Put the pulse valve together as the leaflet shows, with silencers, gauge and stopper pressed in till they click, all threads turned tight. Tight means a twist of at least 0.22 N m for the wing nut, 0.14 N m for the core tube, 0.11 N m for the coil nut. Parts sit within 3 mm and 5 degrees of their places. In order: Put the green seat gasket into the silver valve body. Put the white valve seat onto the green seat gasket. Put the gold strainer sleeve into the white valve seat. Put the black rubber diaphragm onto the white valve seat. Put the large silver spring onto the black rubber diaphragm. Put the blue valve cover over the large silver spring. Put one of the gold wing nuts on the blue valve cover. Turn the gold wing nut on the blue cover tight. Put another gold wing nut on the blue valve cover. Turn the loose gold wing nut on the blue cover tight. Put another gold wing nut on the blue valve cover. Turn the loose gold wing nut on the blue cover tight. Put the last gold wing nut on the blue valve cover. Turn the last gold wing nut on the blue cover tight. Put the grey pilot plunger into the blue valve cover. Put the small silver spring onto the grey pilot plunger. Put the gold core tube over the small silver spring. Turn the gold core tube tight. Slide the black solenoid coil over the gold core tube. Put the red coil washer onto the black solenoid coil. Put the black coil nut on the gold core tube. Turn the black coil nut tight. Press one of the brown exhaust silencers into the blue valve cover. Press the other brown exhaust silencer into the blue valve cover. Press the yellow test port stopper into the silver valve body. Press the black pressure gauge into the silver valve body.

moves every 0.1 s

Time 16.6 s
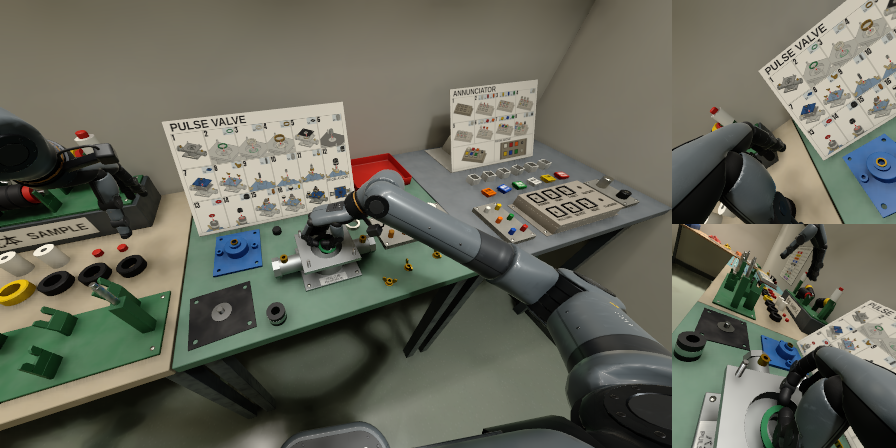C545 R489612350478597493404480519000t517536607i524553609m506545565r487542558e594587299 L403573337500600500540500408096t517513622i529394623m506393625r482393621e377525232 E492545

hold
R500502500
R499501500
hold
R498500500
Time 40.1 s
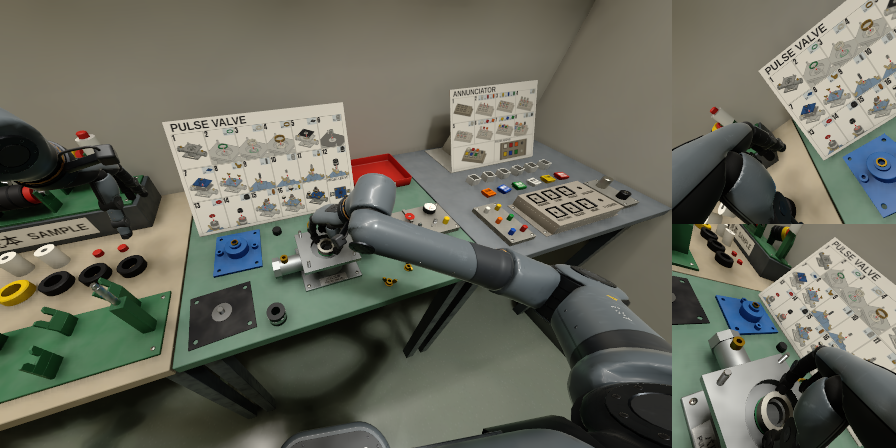C545 R494611351499600503425498566027t517515624i526573625m506545564r486543556e594585300 L403573337500600500540500408096t517513622i529394623m506393625r482393621e377525232 E492545

R500498500t501499500
R500496500t500498500i500502500
R500489500t500498500i500502500
R500481500t500495500i501507500m500500502r500499502
R500476499t500495500i501508500m500499505r500499505
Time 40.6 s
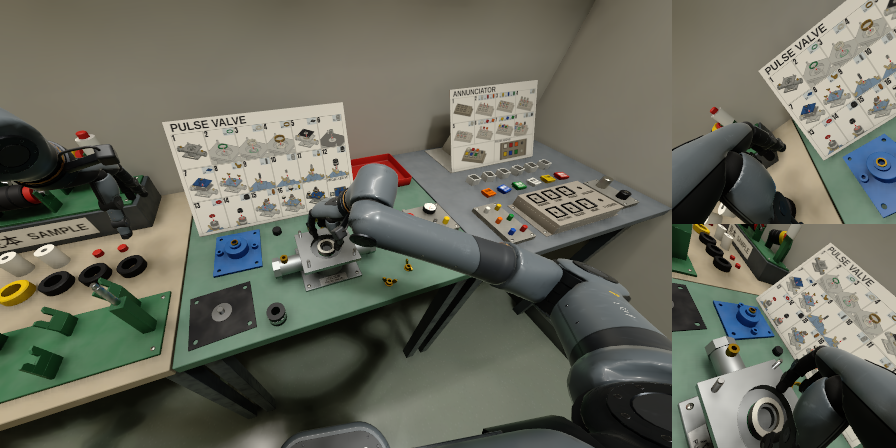C545 R494605351499600503425498566033t517511624i526578625m506545565r486543557e594583301 L403573337500600500540500408096t517513622i529394623m506393625r482393621e377525232 E492545

R500475499t500498500m500498507r500499505
R500483500m500499507r500499505
Rm500500506r500499505
Rr500499504
Rr500499503
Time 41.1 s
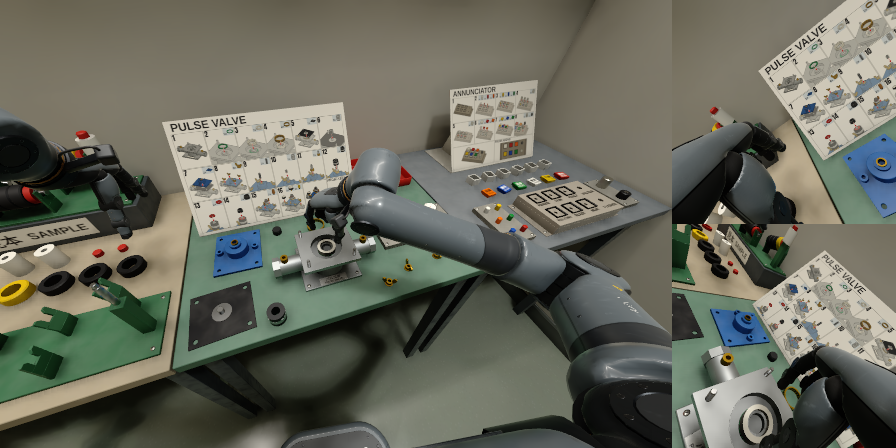C545 R494599351499600503425498566036t517510624i527582625m506544574r487541565e594580303 L403573337500600500540500408096t517513622i529394623m506393625r482393621e377525232 E492545

Rm500500501r500499502
hold
hold
R500500499
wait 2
R500500500
hold
R498500506t500494500i501506500
R495501518499500500500
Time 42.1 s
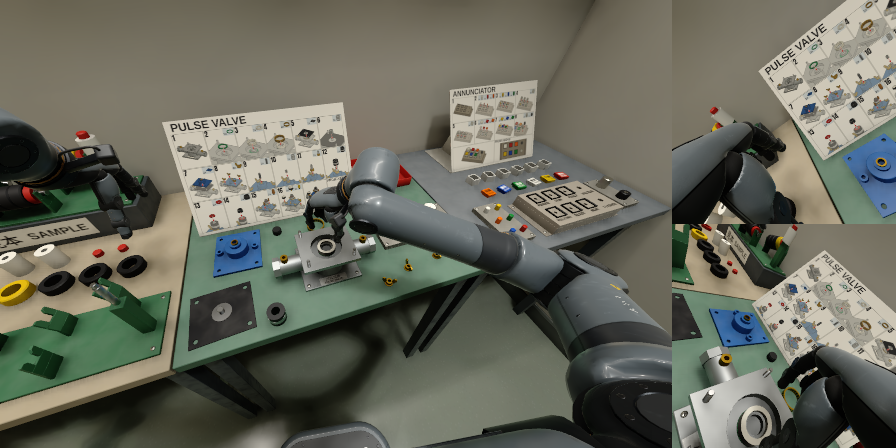C545 R494599353499600503425498566040t517508624i527585625m506543574r487540566e593580304 L403573337500600500540500408096t517513622i529394623m506393625r482393621e377525233 E492545

R491503531
R488504541
R488508546
R488514546500500500500
R489523541
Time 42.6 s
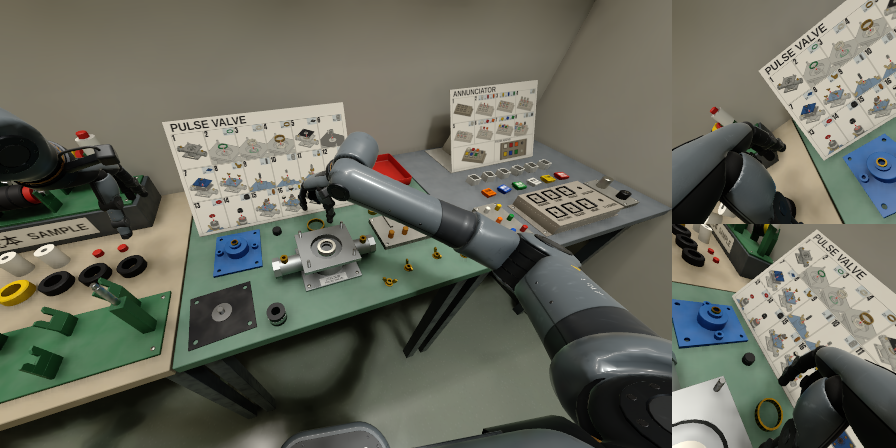C545 R487604375500600501425499566045t517505624i527588625m506543574r487540566e581578311 L403573337500600500540500408096t517513622i529394623m506393625r482393621e377525232 E492545

R491532532
R494535522
R497531515501500500500
R499521508
R500509503
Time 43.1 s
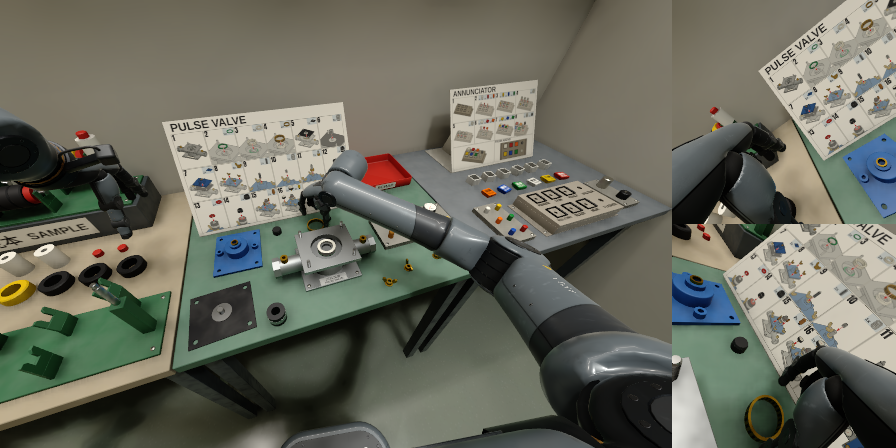C545 R485618384500600501425499566045t517505624i527588625m506543574r487540566e573582313 L403573337500600500540500408096t517513622i529394623m506393625r482393621e377525232 E492545

R500502500500500500500
Re502497501
hold
hold
hold
R500504501
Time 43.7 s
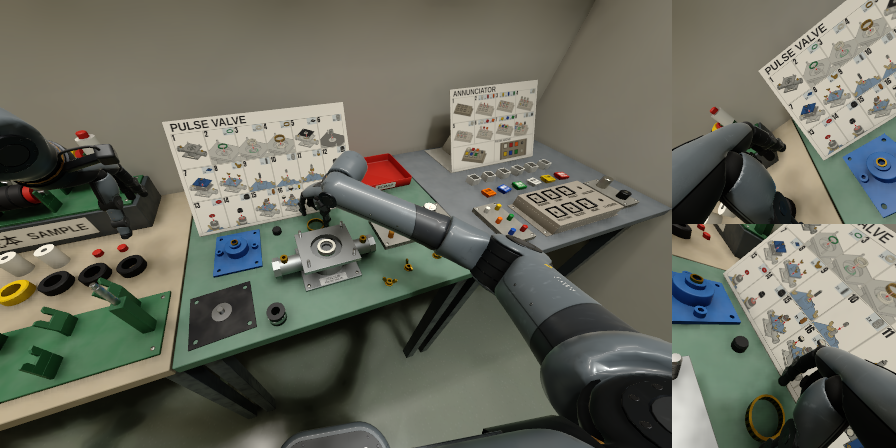C545 R485619384500600501425500566045t517505624i527588625m506543574r487540566e573581313 L403573337500600500540500408096t517513622i529394623m506393625r482393621e377525232 E492545

R500509501
R500513500
R500513500
R500511500
R500508500
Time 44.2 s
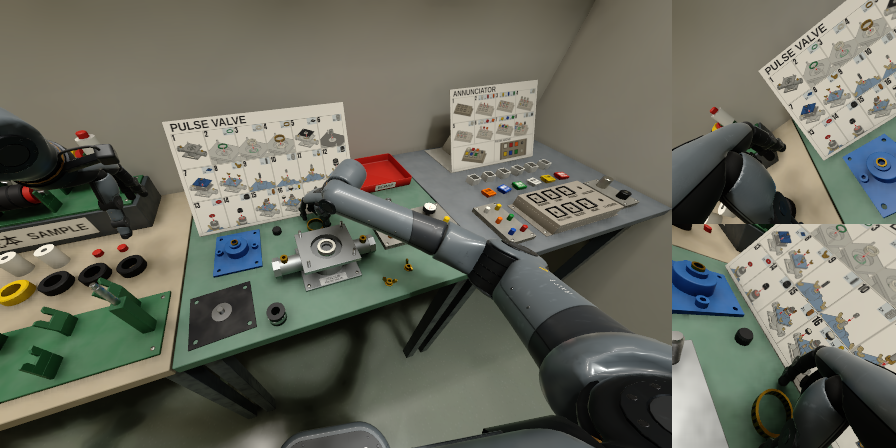C545 R485624385500600501425500566045t517505624i527588625m506543574r487540566e572583312 L403573337500600500540500408096t517513622i529394623m506393625r482393621e377525232 E492545

hold
hold
hold
Rt500505500i500496500
Rt500511500i499491500
Rt500511500i499490500
